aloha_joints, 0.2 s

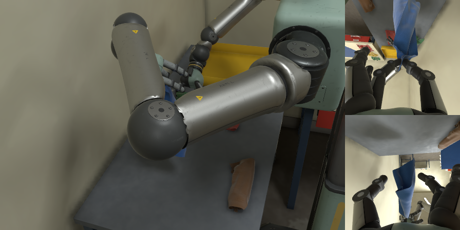R joints 67 61 -104 104 -18 29 -46, 457 -103 191, 1 89 -46, -100 1 -1, 69, tips 0 -44 145, 23 102 129, 0 43 147, -23 102 129. L joints 99 61 -83 123 -61 27 -15, 453 107 437, 0 -64 -77, 100 0 0, 0, tips 0 8 146, 23 -78 145, 0 -8 148, -23 -78 145. Torso joints 871. Base. Camera 60 932 998, 32 -73 -61, -94 -35 -7
[1.731, 1.070, -1.451, 2.149, -1.062, 0.472, -0.268, 0.00, 0.000, 0.008, 0.146, 0.023, -0.078, 0.145, 0.000, -0.008, 0.148, -0.023, -0.078, 0.145, 1.166, 1.057, -1.807, 1.816, -0.312, 0.511, -0.807, 0.55, 0.000, -0.044, 0.145, 0.023, 0.102, 0.129, 0.000, 0.043, 0.147, -0.023, 0.102, 0.129, 0.871, 0.000, 0.000, 0.000]

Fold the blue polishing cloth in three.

[1.729, 1.071, -1.451, 2.152, -1.061, 0.470, -0.267, 0.00, 0.000, -0.013, 0.134, 0.023, -0.078, 0.145, 0.000, 0.026, 0.129, -0.023, -0.078, 0.145, 1.166, 1.057, -1.807, 1.815, -0.313, 0.511, -0.807, 0.55, 0.000, -0.045, 0.145, 0.023, 0.102, 0.129, 0.000, 0.043, 0.147, -0.023, 0.103, 0.129, 0.871, 0.000, 0.000, 0.000]
